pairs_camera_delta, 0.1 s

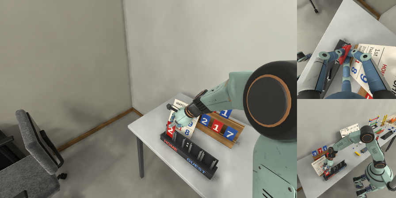R 129 137 709, -39 51 77, 71 -38 60, 3, tips 0 -12 147, 6 4 146, -7 4 146. Base. Camera 667, 0 -81 -58

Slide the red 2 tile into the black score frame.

position x=+0 y=+4 z=+3 grip=-3 thumb thumb_x=+1 thumb_y=+14 thumb_z=-8 index index_x=-7 index_y=-12 index_z=-7 middle middle_x=+5 middle_y=-8 middle_z=-4
